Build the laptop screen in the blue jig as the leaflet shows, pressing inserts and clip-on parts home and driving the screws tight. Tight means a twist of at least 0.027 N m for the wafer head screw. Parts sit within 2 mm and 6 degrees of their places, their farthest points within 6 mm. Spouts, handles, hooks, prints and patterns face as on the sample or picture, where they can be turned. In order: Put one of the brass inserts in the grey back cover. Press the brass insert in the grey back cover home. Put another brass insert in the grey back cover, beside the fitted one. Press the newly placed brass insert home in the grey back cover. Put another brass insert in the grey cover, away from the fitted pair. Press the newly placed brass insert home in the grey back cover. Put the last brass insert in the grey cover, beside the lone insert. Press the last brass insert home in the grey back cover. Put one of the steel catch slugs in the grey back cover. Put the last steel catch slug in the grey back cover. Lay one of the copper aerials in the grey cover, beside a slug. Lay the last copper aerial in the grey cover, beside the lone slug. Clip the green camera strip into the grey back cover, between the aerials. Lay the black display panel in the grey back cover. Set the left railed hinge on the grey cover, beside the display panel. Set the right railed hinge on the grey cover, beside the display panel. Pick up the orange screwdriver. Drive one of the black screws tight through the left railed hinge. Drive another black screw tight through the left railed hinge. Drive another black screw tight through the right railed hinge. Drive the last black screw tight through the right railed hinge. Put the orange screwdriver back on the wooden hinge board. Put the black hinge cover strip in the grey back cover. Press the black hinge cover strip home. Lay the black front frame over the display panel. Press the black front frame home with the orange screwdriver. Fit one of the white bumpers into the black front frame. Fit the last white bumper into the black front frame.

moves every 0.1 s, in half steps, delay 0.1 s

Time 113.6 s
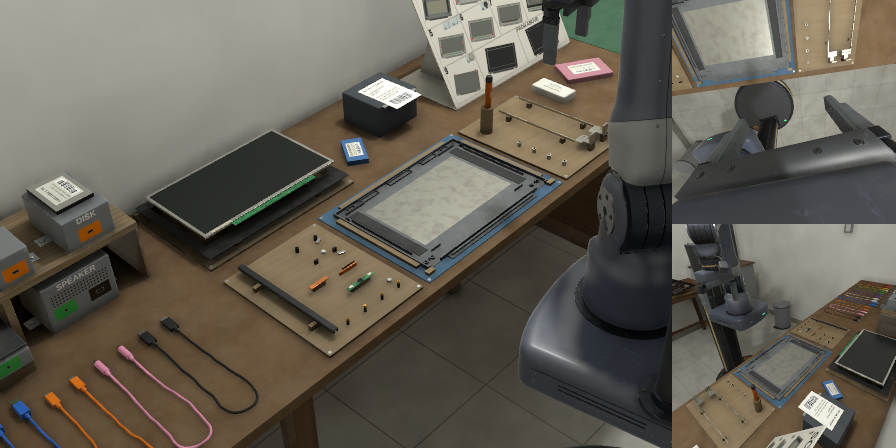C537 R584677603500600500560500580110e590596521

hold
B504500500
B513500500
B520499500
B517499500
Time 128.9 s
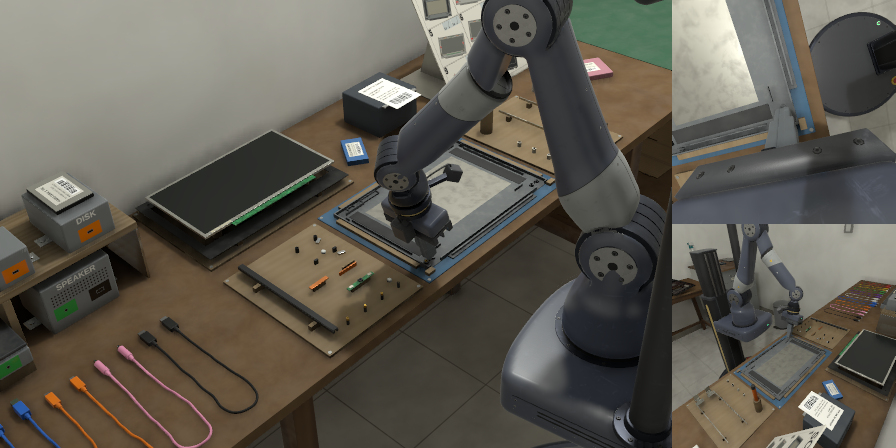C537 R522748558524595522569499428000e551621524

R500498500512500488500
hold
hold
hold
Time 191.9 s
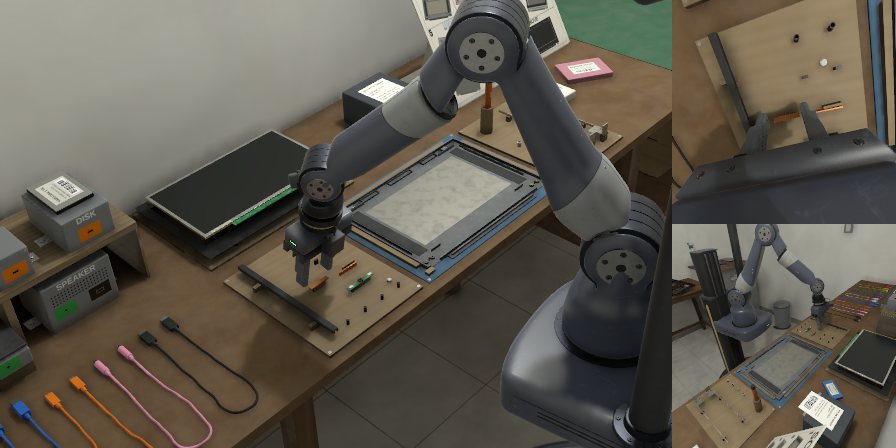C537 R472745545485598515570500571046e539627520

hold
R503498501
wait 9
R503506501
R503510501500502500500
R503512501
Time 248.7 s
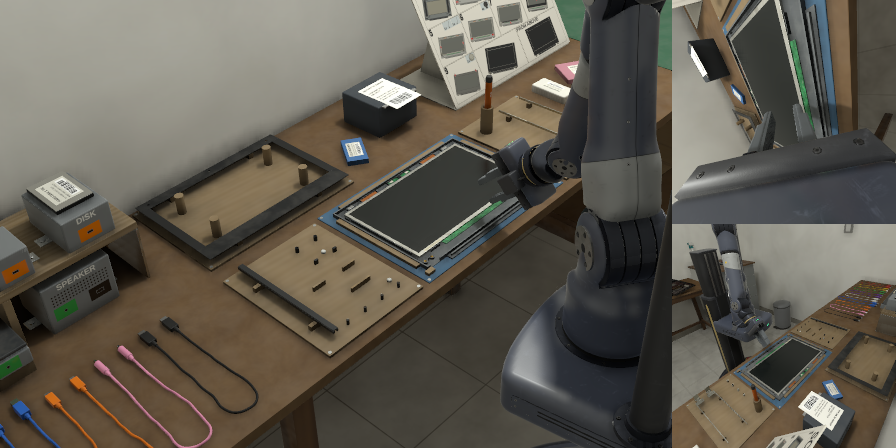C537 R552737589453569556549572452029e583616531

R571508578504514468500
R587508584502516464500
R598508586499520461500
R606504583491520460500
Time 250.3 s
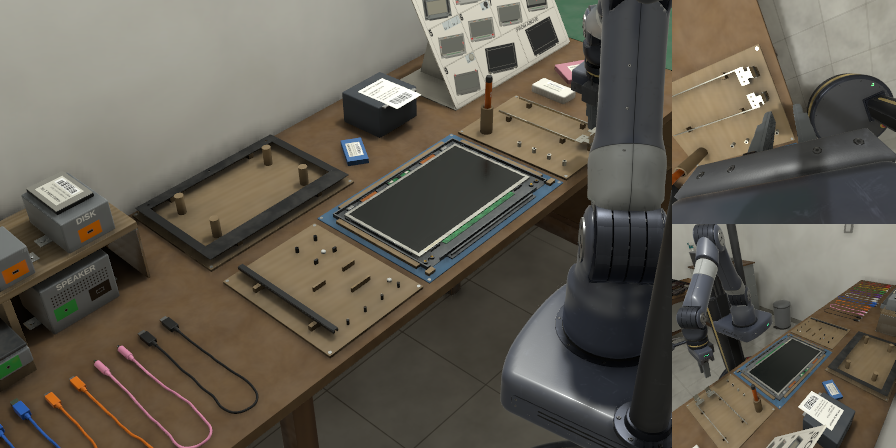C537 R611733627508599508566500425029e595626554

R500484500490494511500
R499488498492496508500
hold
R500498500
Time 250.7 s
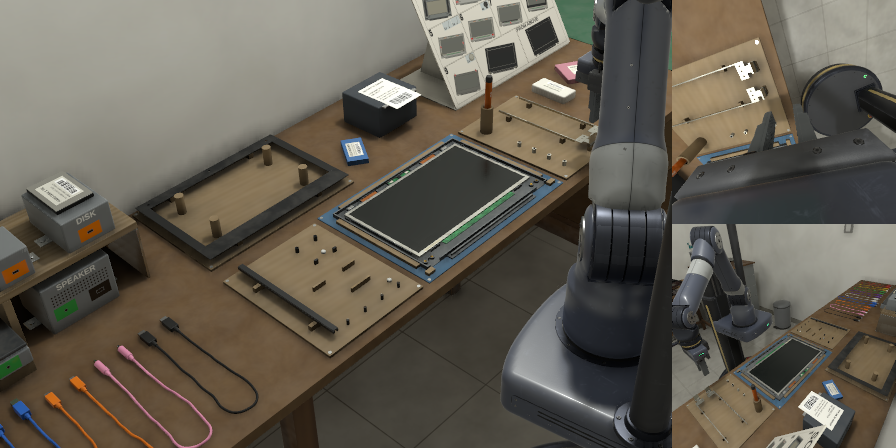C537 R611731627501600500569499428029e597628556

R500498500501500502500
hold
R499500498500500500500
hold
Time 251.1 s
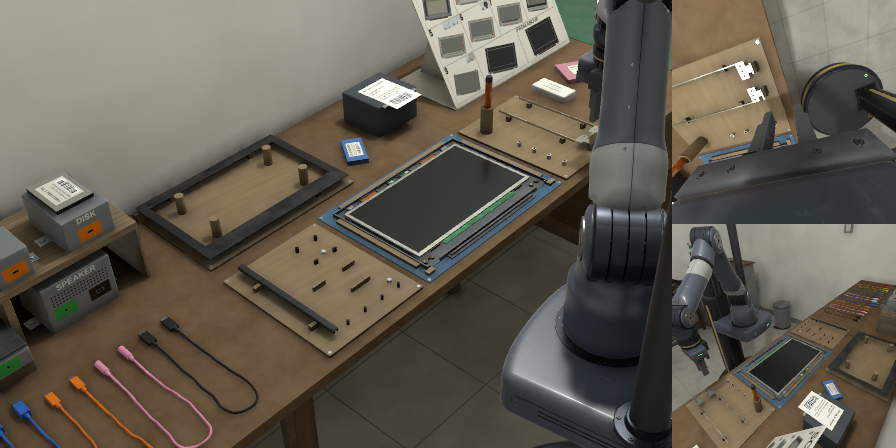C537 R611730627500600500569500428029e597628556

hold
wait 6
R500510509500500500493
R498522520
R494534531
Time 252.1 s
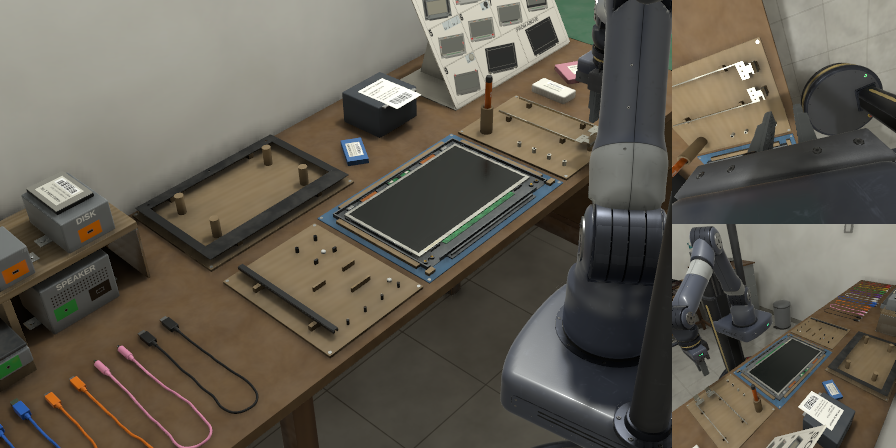C537 R611731628500600500569500428027e597629557

R494538537500500500493
R495540533
R495536524
R498528510
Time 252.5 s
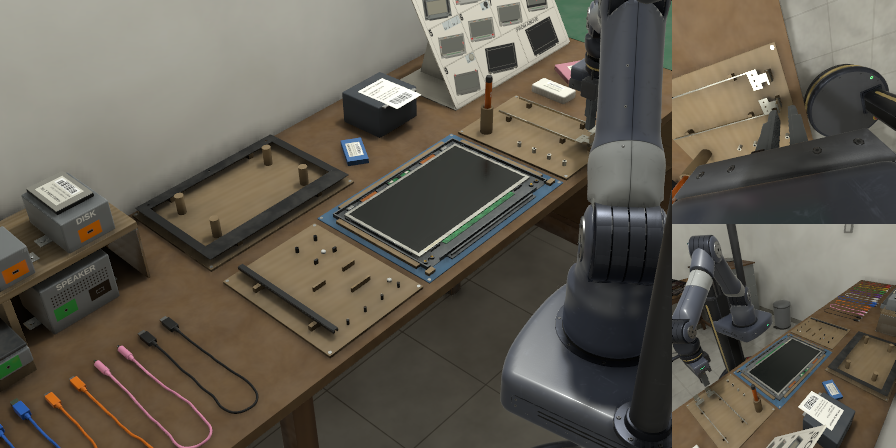C537 R610740635500600499569499428015e598635565

R499522503
R500512500
hold
hold
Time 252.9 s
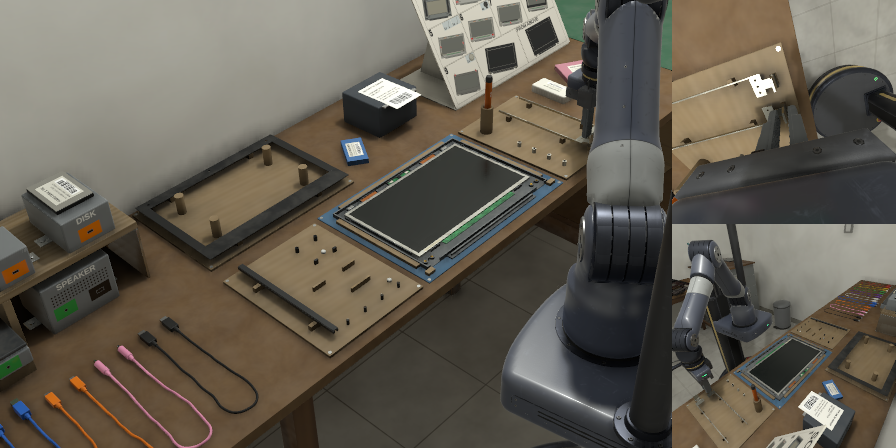C537 R610745637500600499569500428015e598638568

R501498497502500499495
hold
R499500498500500500495
R499500498500500500497
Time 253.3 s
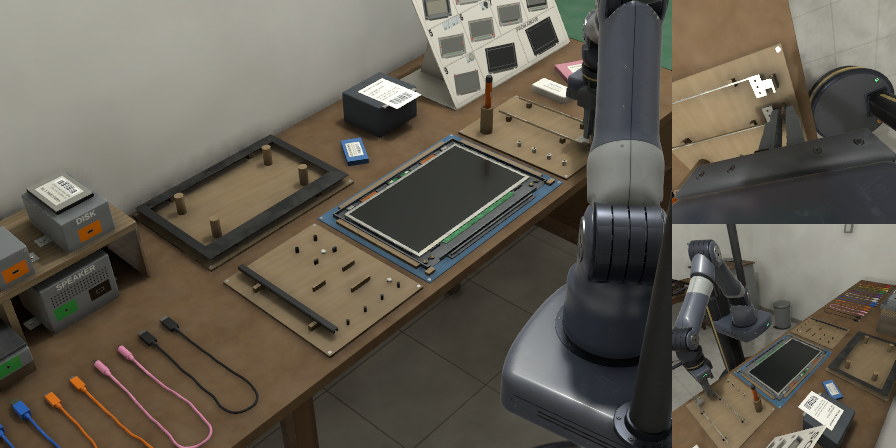C537 R610745637500600500569500428006e598638568

R499498498500500500497
R499498498
hold
hold
R499484498
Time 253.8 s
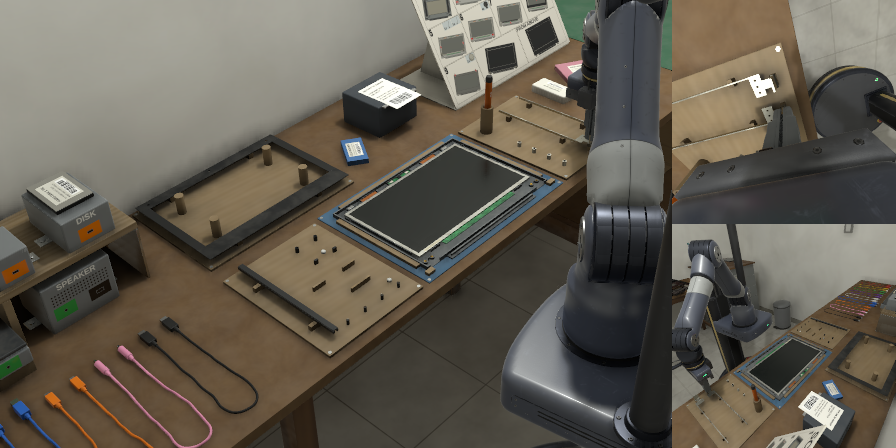C537 R610745637500600500569500428002e598638568

R500472491
R504476468
R503488442
R490494422
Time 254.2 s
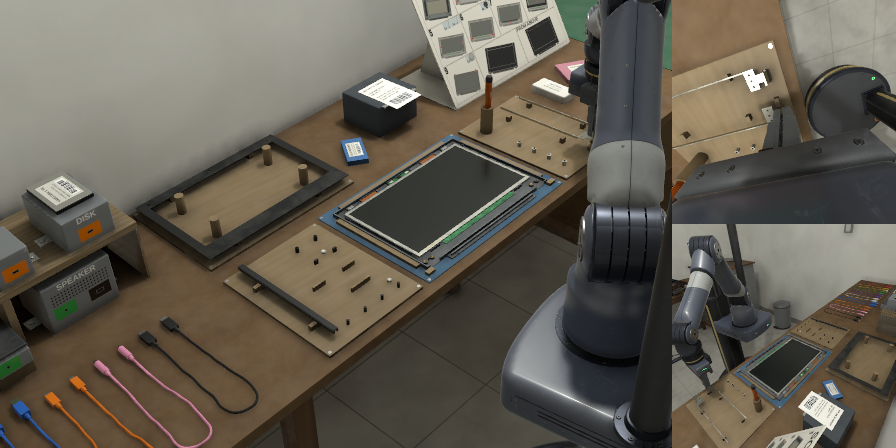C537 R610741632500600500569500428002e598635565

R471498412
R447500414
R432498423
R423500429
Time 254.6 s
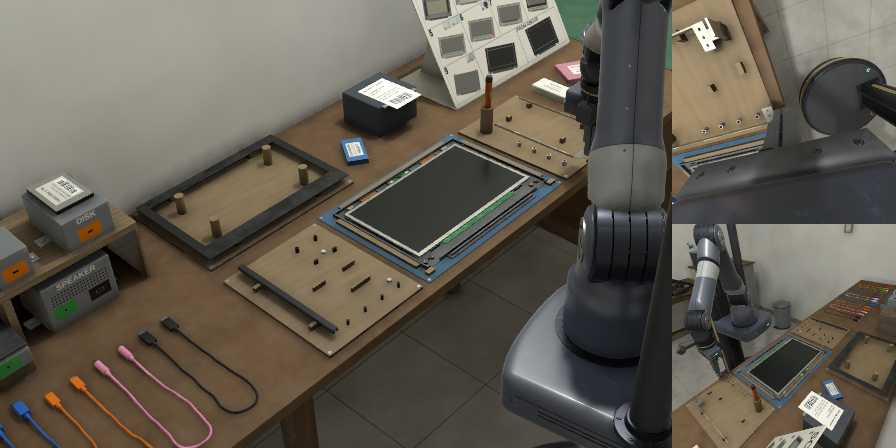C537 R602740614500600500569500428002e594626553

R421500434
R418500435
R416502436
R418502437
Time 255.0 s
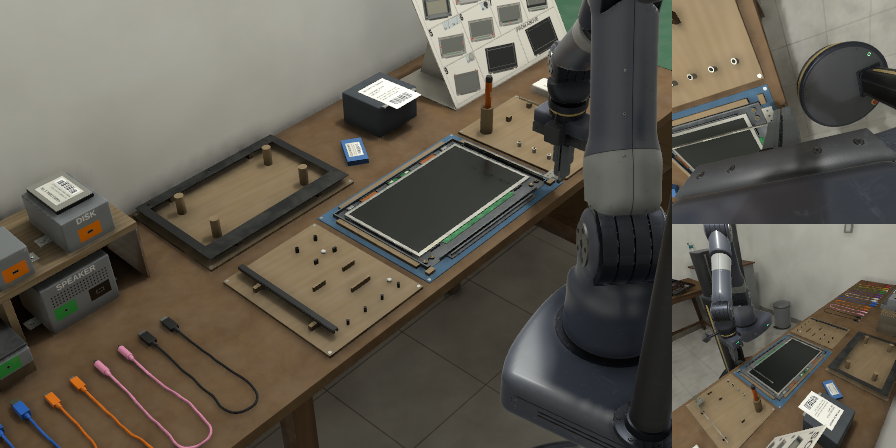C537 R585741600501600500569500428002e587620543

R418502437
R418500437
R417500438
R417502438
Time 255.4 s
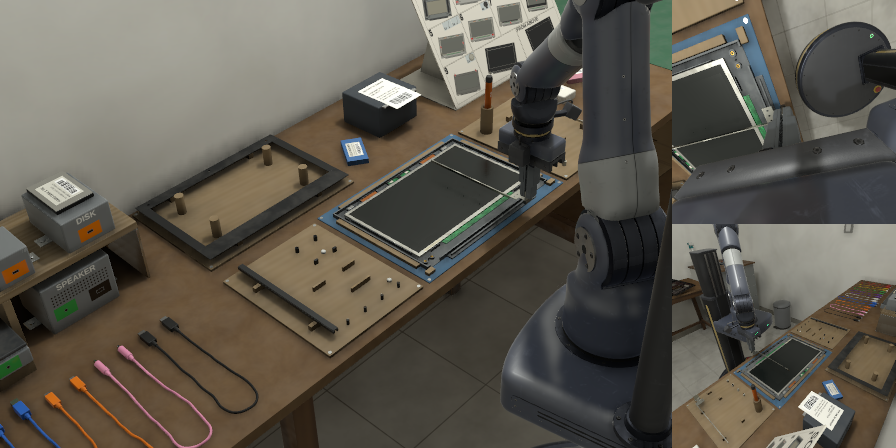C537 R567741586501600500569500428002e581617534

R418502437
R418502437
R417502438
R415502439
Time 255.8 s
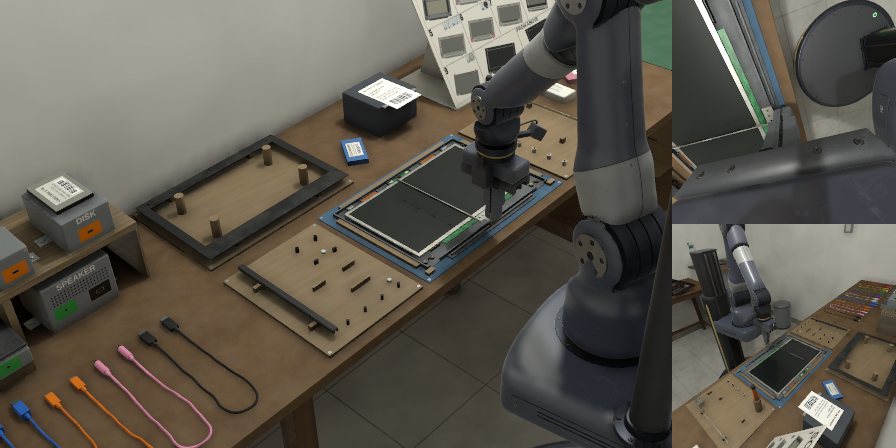C537 R550742572501600501569500428002e575616528

R419500439
R426500445
R439500455
R456500469
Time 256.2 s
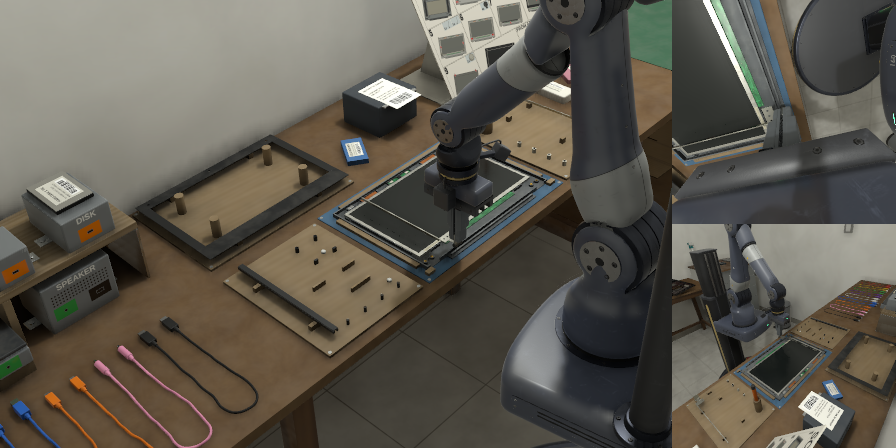C537 R533742559501600501569500428002e570616523

R472500481
R488500492
R497500497
hold
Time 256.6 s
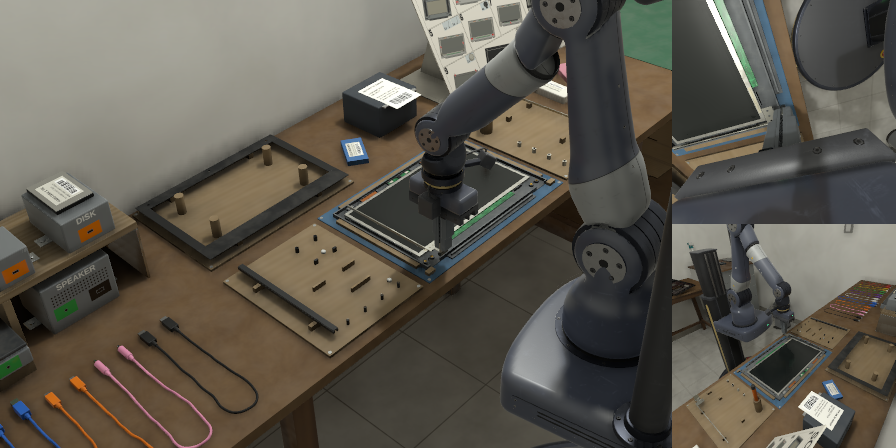C537 R528742555500600500569500428002e567616522

hold
hold
hold
R502500504
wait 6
R495510493
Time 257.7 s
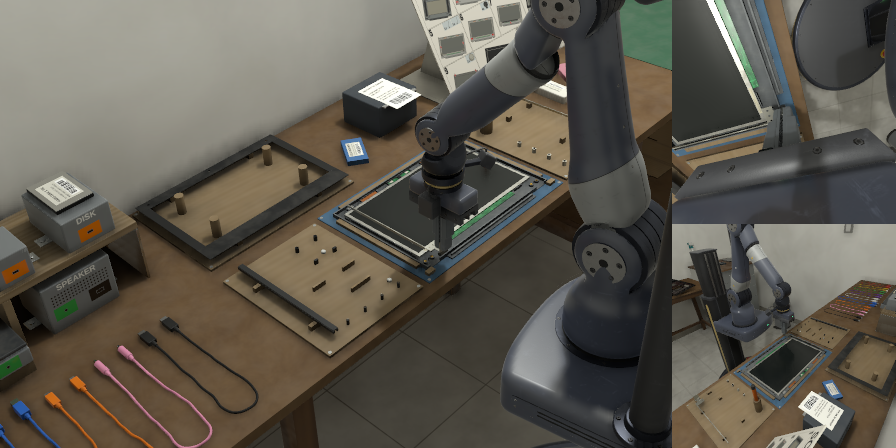C537 R528742556500600500569500428002e567616523

R488520488501500502500
R489522490
R496518495
R499512498
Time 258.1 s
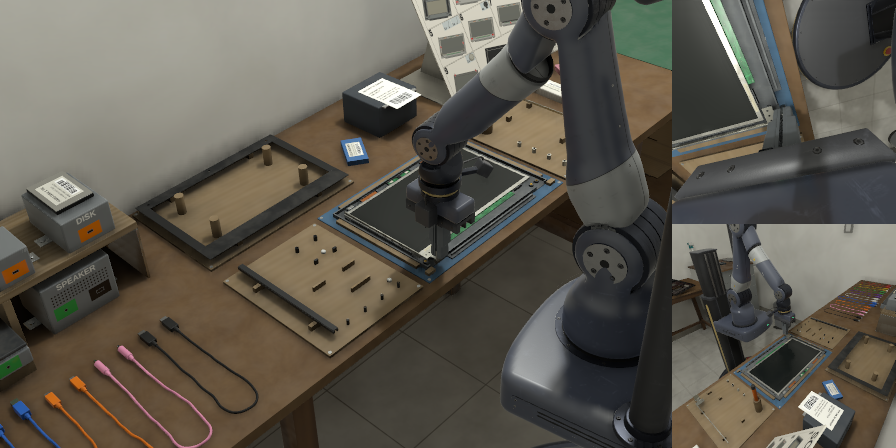C537 R526746554500600501569501428002e564617524

R500508500
R502504499
hold
hold
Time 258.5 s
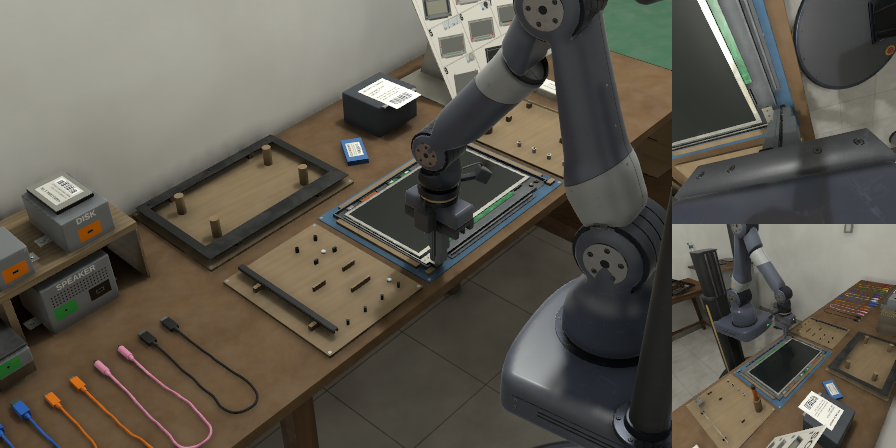C537 R526748554500600500569501428002e562618525

hold
R500500500500500500510
hold
hold
hold
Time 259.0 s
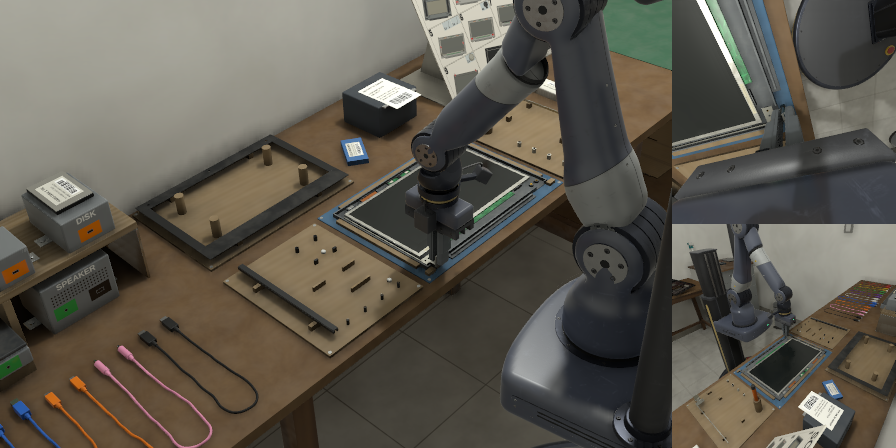C537 R526748554500600500569501428012e562618525

hold
hold
R503484501
R507468506500500500503
R526470524
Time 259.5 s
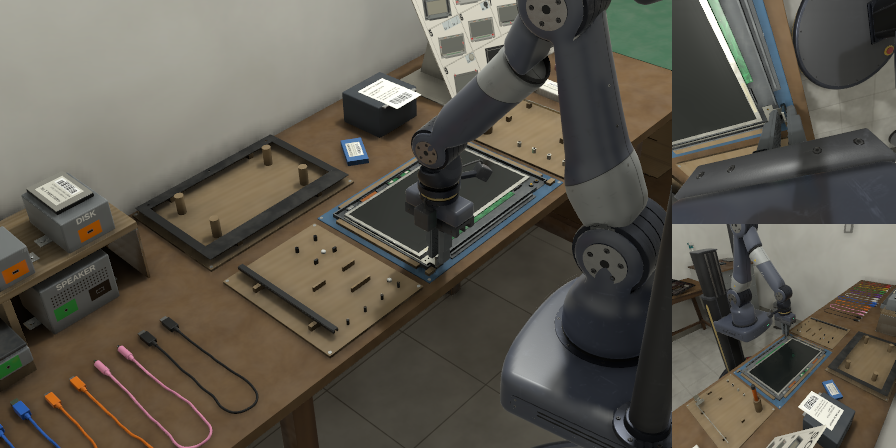C537 R526746554500600501569501428012e563617524

R547480547
R565486564
R576490574
R579492577
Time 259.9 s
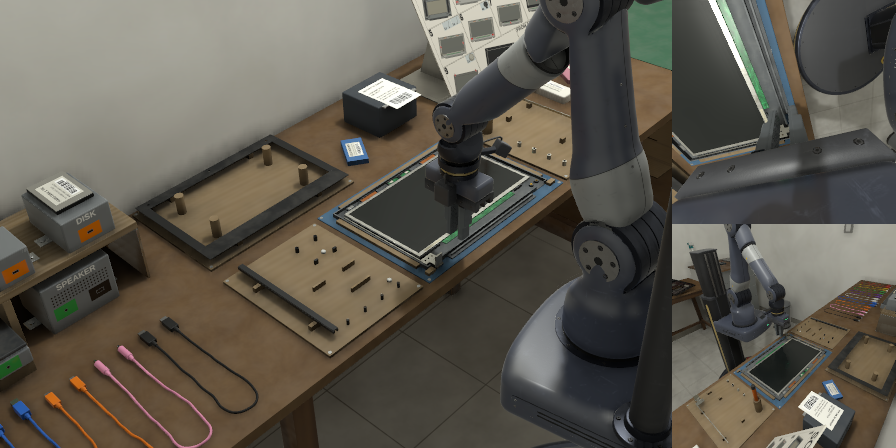C537 R537741565499600500569501428015e570616524

R580494579
R580494579
R581494581
R582492578
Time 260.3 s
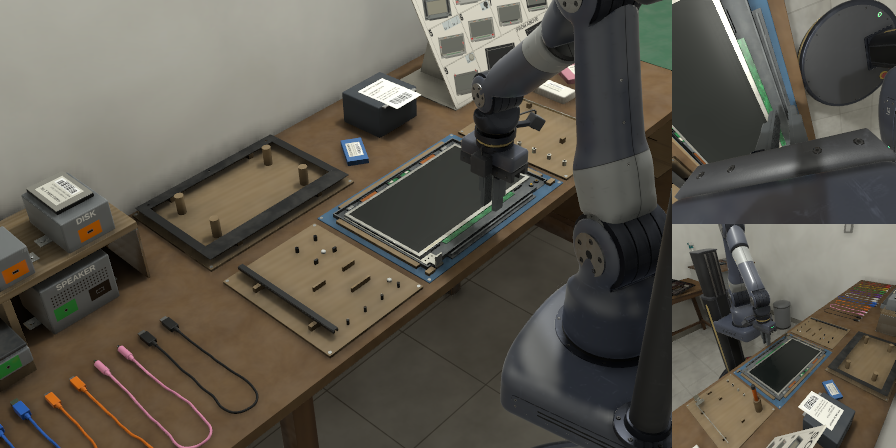C537 R554740582499600500569501428015e575616530

R582492578
R580494579
R581494581
R580494579
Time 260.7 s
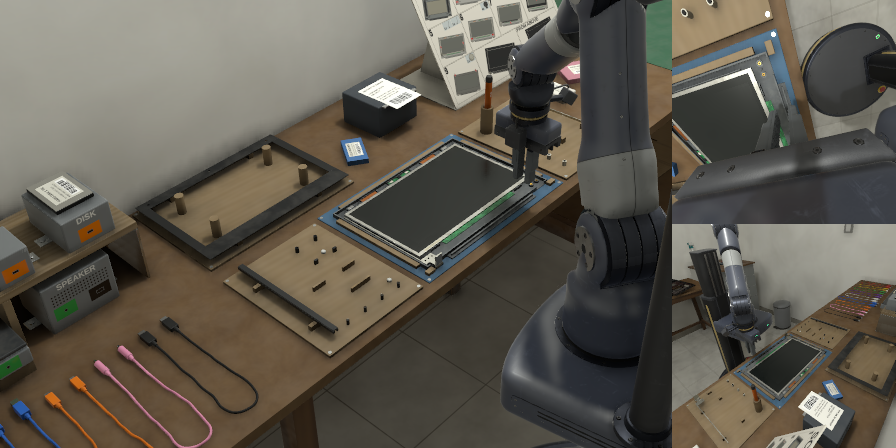C537 R571738599499600500569501428015e581619539

R580496579
R582498578
R581500576
R581500576
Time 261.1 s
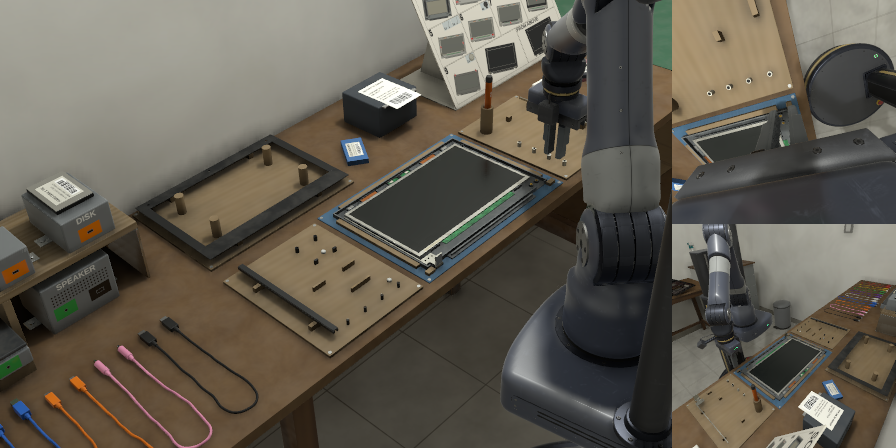C537 R588738616499600500569501428015e587624550

R578500575
R581500576
R577500573
R572502567499502498500
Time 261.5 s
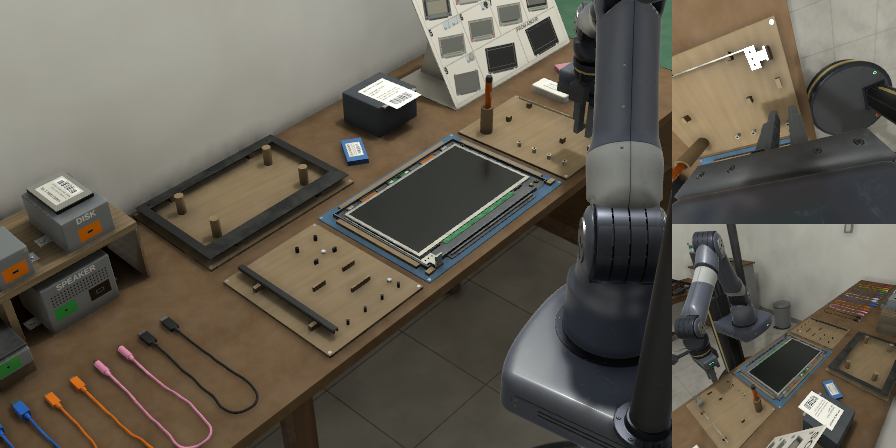C537 R606738633499600500569500428015e595632561

R562502558
R541506539
R521508519
R508506508
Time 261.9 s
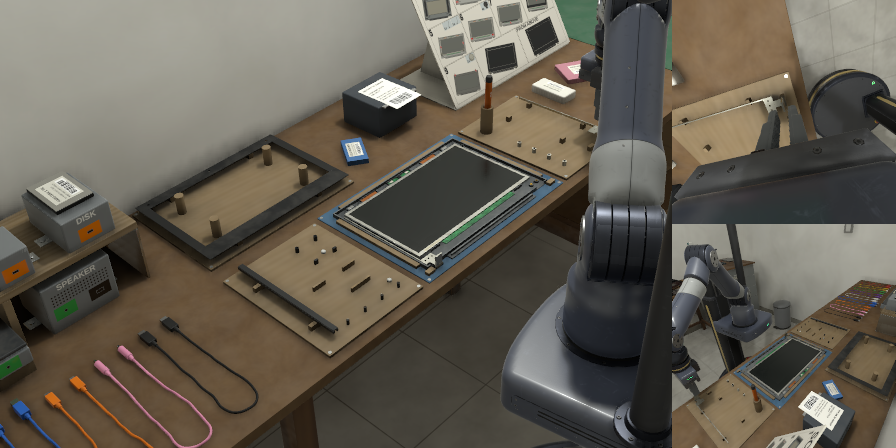C537 R617739644500600499569500427015e601641571

hold
hold
hold
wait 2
R497498497
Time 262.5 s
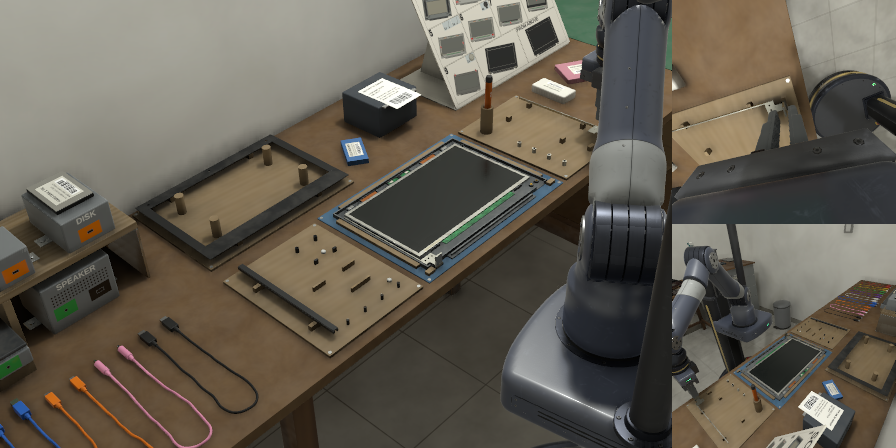C537 R618740645500600500569500427015e602642572

hold
R498498496
hold
hold
hold
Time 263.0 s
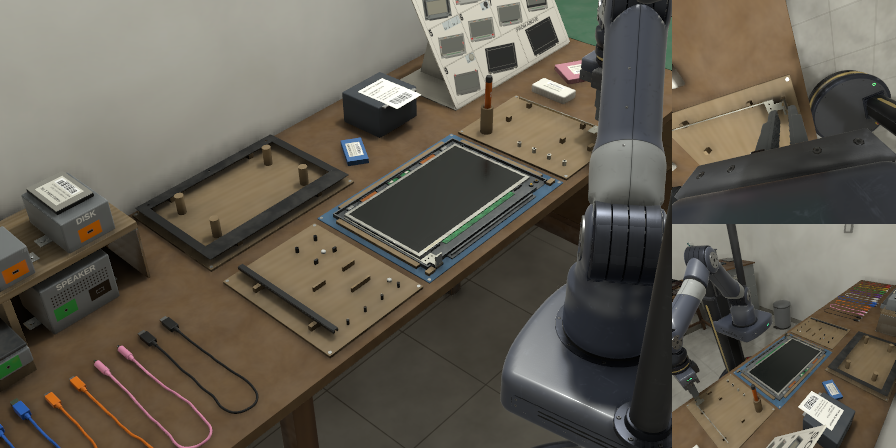C537 R618740645500600500569500427015e602642571

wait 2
R499508498500498500500
R500520500
R500524500
R499520498
R499510498
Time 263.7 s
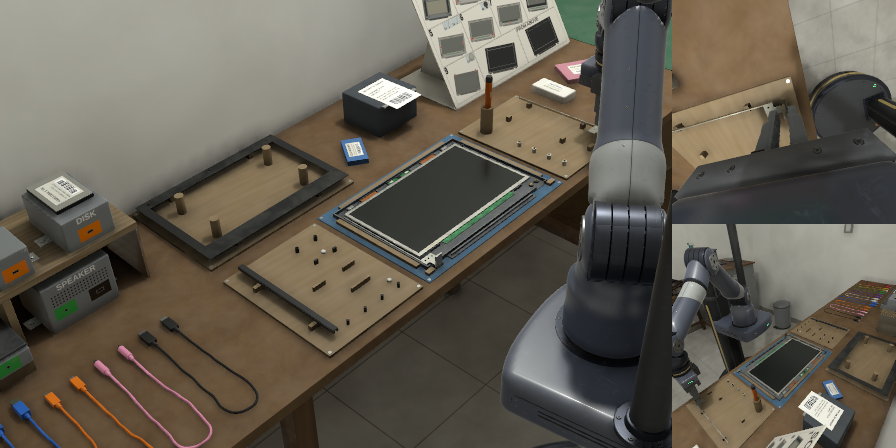C537 R618743645500600499569500428015e602643573

R499502498
hold
R499498498502500499494
hold
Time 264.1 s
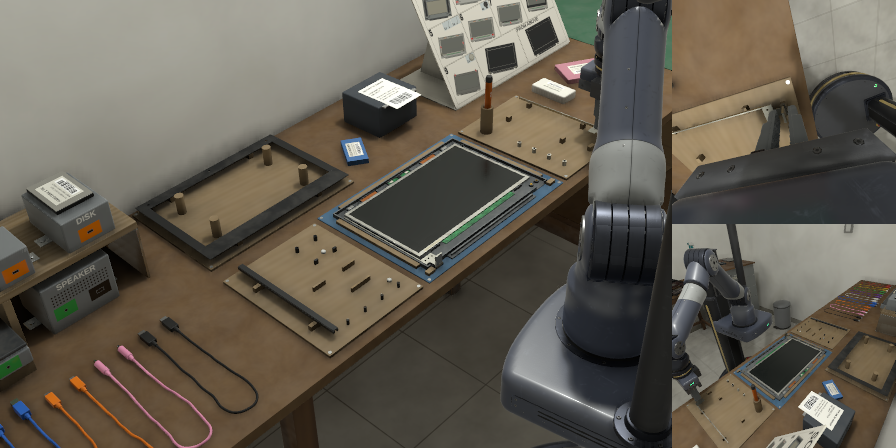C537 R618745645500600500569500428015e602644573

hold
R500500500500500500497
hold
R501498497500500500497
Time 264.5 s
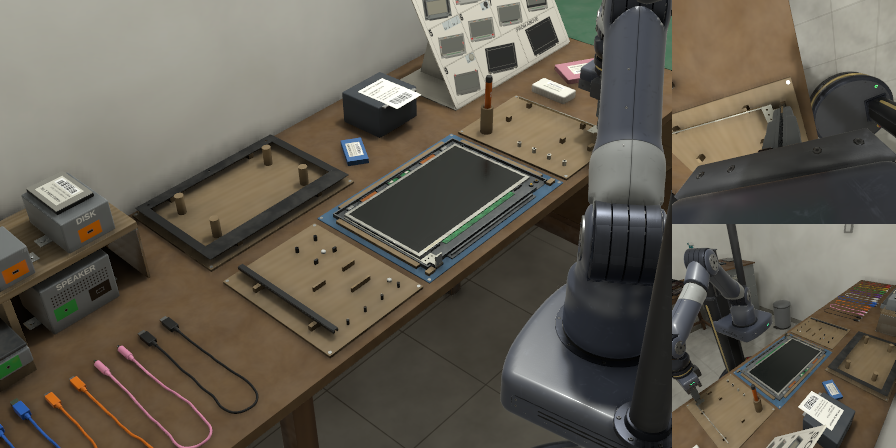C537 R618745645500600500569500428003e602644573

hold
hold
R500500500500500500504
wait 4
R498484496
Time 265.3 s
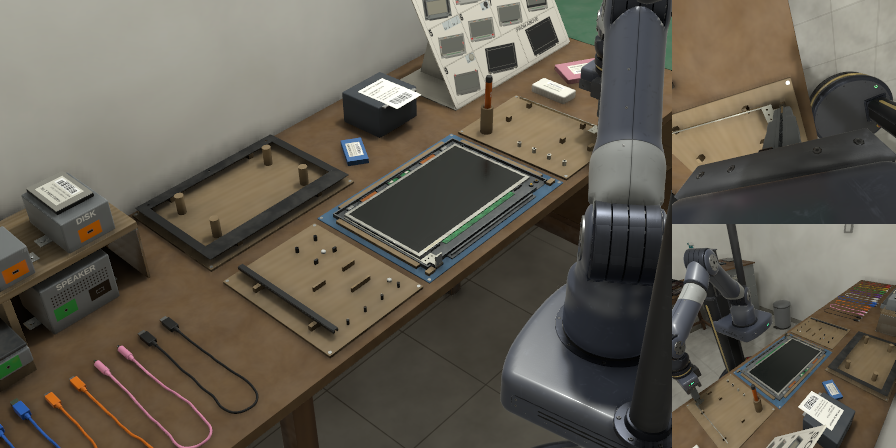C537 R618745645500600500569500428002e602644573

R495472489
R488474466
R479488437
R472496414
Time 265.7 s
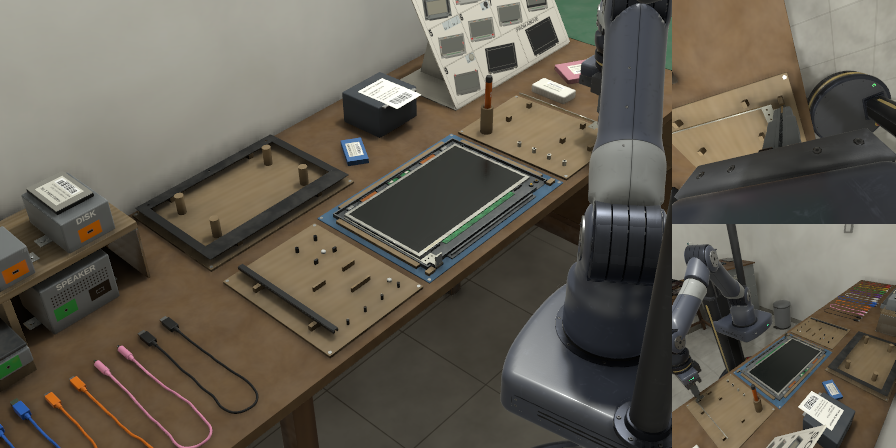C537 R617741642500600500569500428002e601640569

R464498402
R452498405
R438498413
R422500425
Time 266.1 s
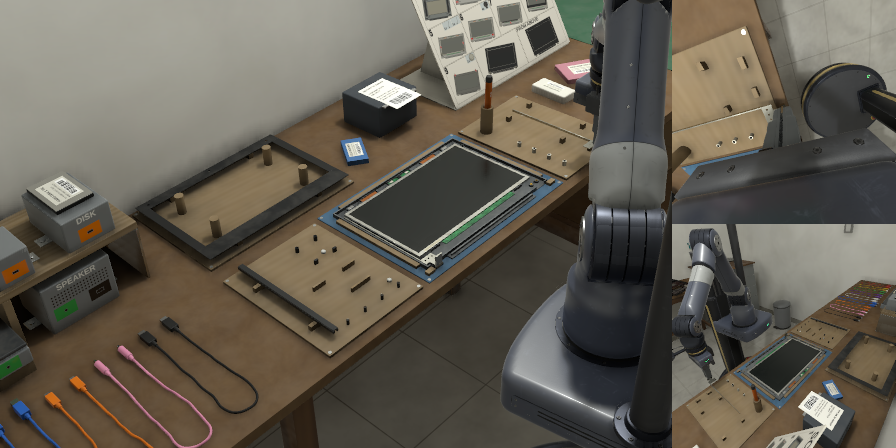C537 R609740622500600500569500428002e597629557

R414502437
R413506461
R420508482
R441506495
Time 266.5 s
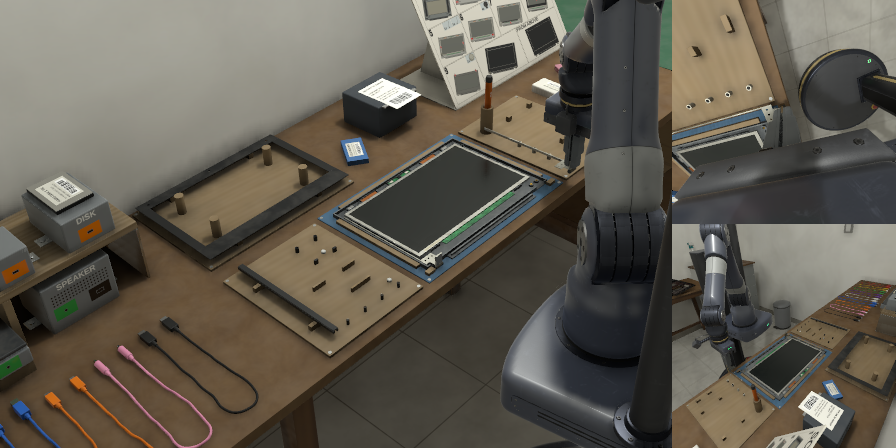C537 R591741609501600500569500428002e589623548

R462504499
R482502499
hold
hold
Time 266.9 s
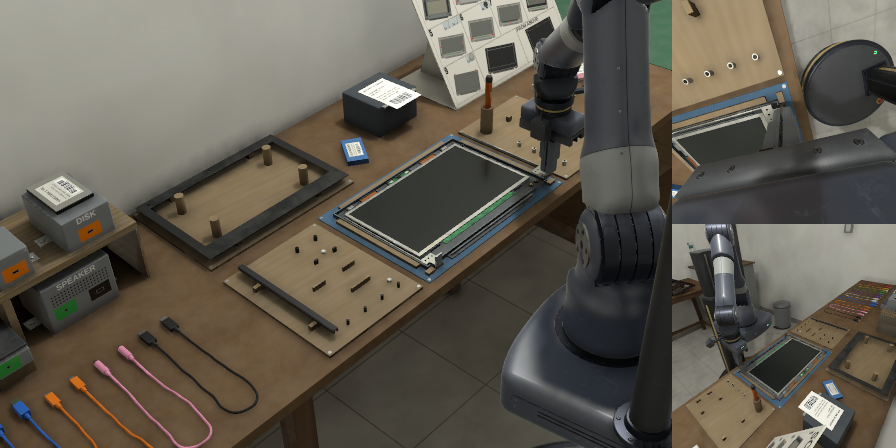C537 R582742608500600500569500428002e585623549

hold
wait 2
R503500501
hold
hold
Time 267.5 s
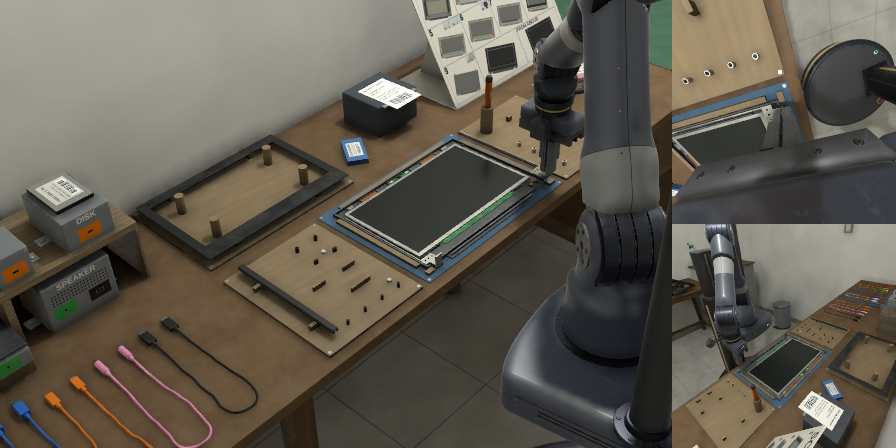C537 R582742608500600500569500428002e585623549

hold
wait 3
R494510492
R488520488501500502500
R489522490
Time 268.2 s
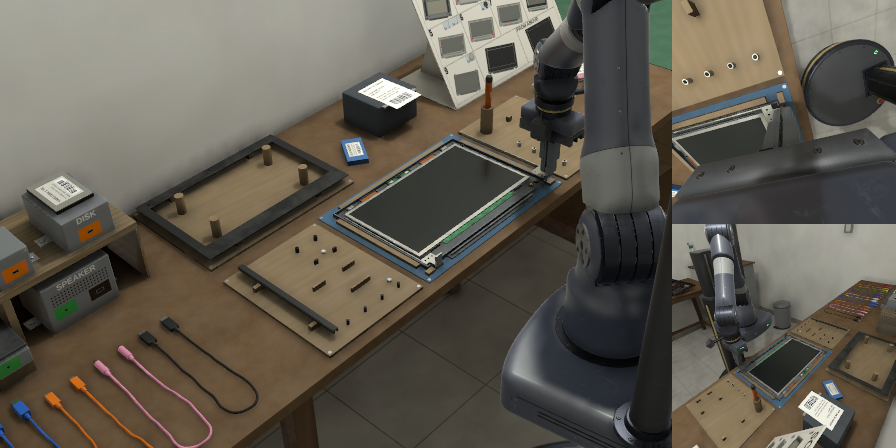C537 R582743608500600500569500428002e585623549

R496518495
R499512498
R499508498
R500504500
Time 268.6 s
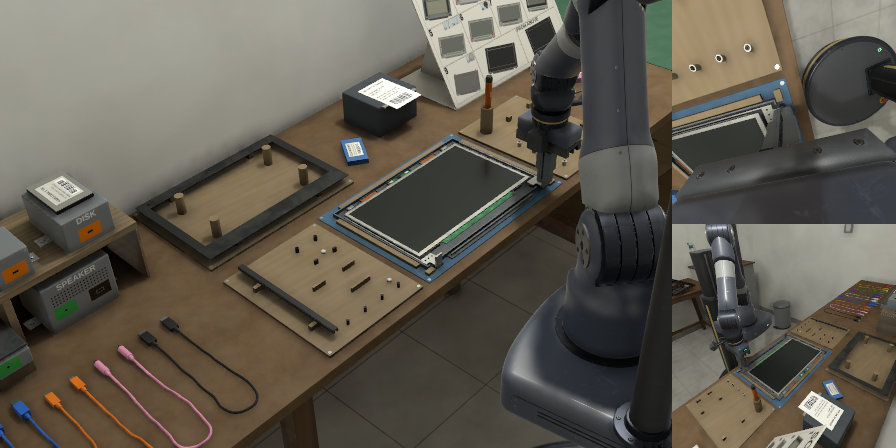C537 R581747606499600500569500428002e584624551

hold
hold
hold
R499500498500500500510
hold
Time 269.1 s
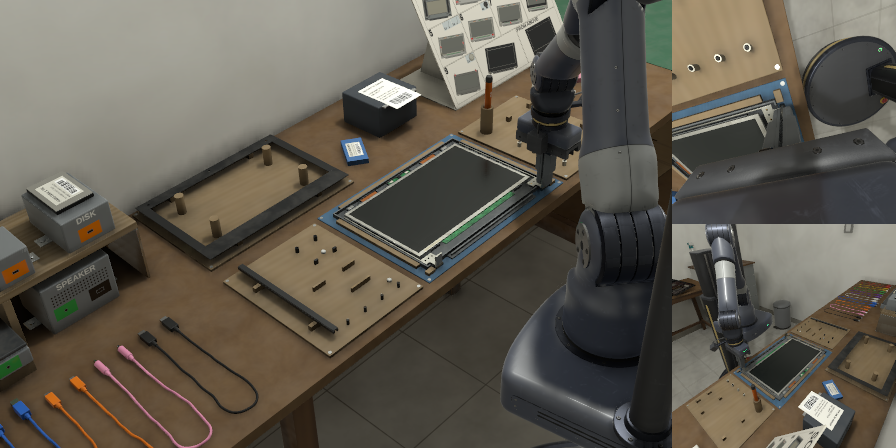C537 R581748606499600500569500428002e584625551

hold
hold
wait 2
R502486499
R501470502500500500514
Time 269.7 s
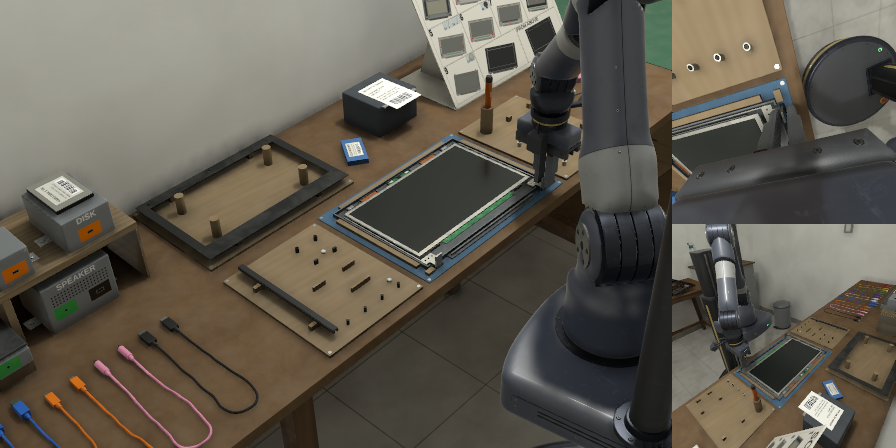C537 R580748606499600500569500428012e584625551

R495458513
R489452529
R479450553
R475450572
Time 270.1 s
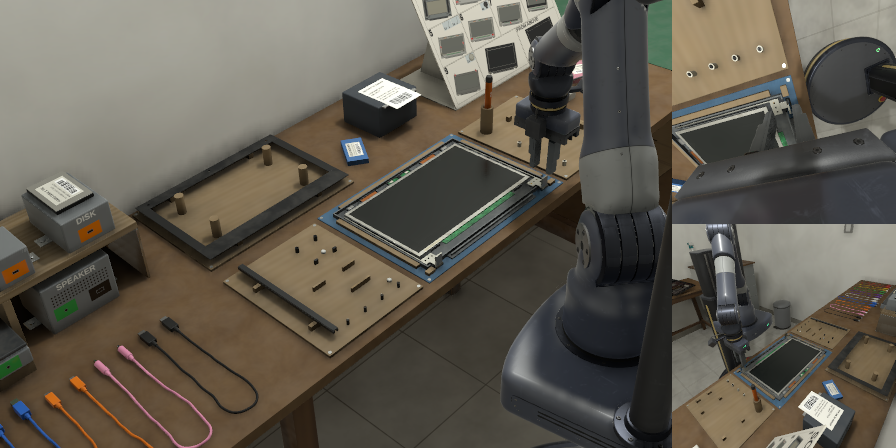C537 R579740609500600500569500428026e584623548

R471450580
R470448583
R470450581
R470450581
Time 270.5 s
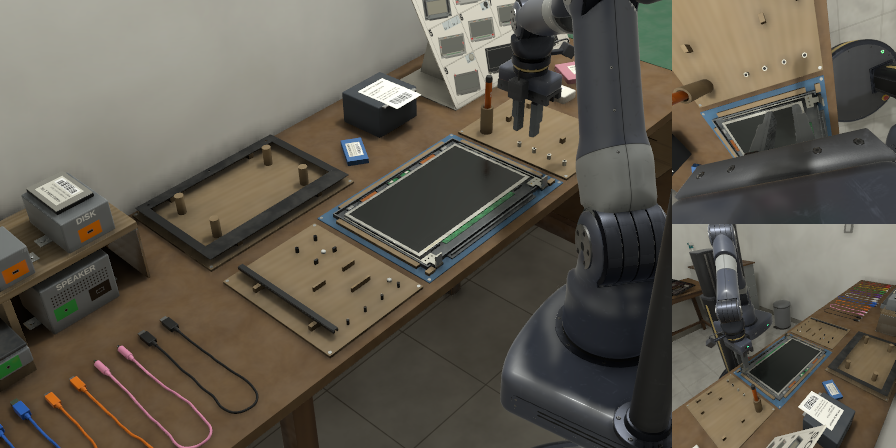C537 R573729626500600500569500428026e582626554

R471450578502500499500
R471456574
R475466568
R481478561500500500500
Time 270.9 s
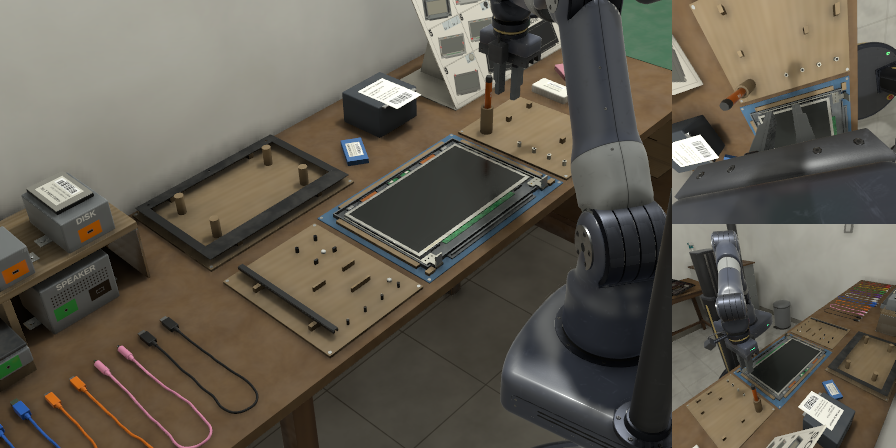C537 R566718643500600500569500428026e578633563

R483490555
R482498554
R484500544
R490500528
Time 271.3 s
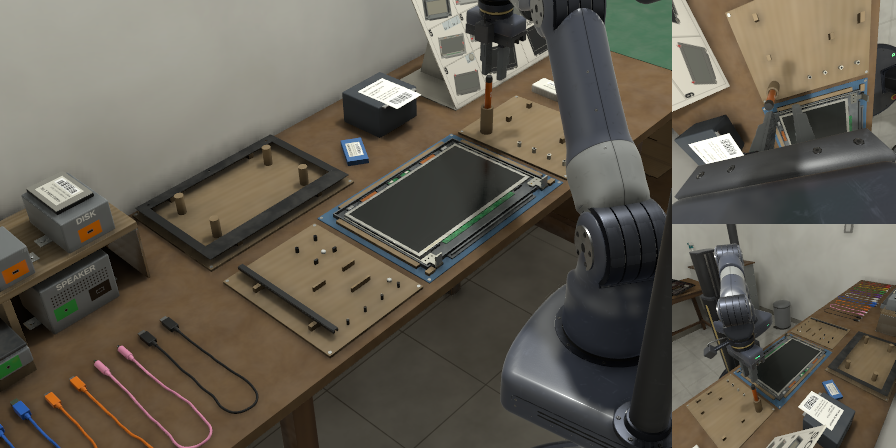C537 R562716656500600500569500428026e576644574

R497498512
hold
R499498498
hold
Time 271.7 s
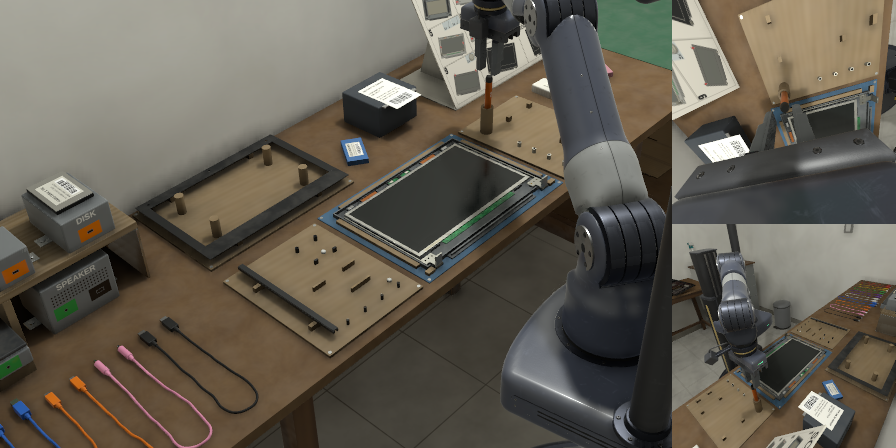C537 R561716660500600500569500428026e575648577

hold
R501498497
hold
R502496495
hold
R501498497
hold
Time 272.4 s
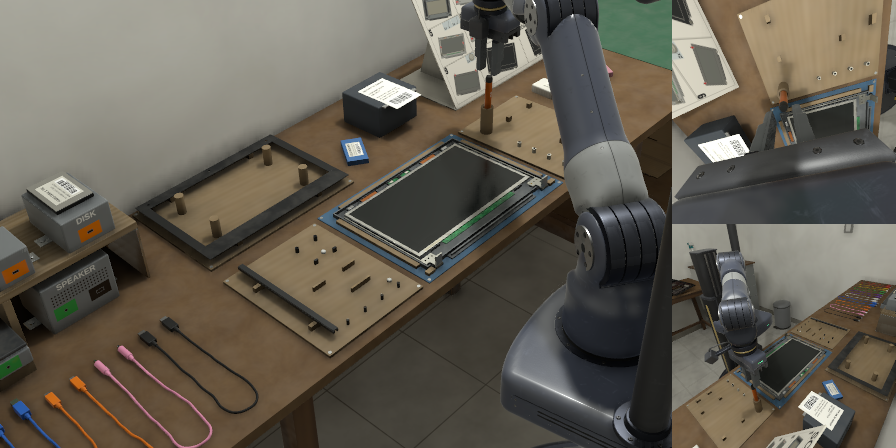C537 R561716660500600500569500428026e575648577

hold
hold
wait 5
R502512499501500502500
R504526500
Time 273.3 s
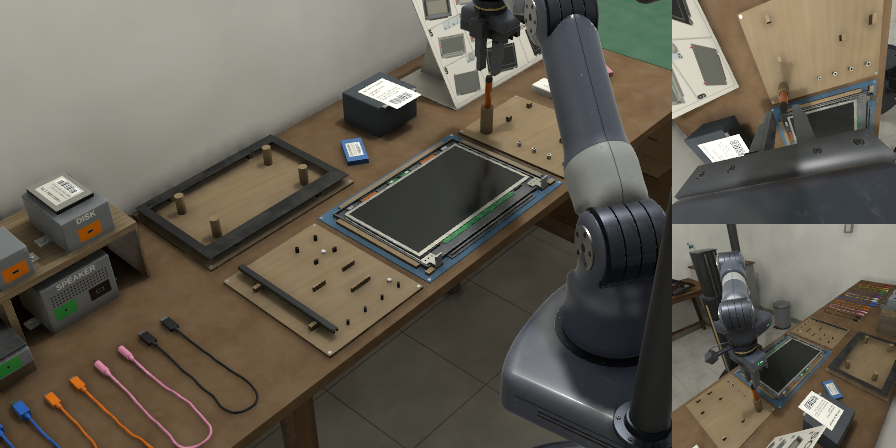C537 R560716660500600500569500428026e575648577

R504538500499500503500
R500544500
R499548498
R499548498
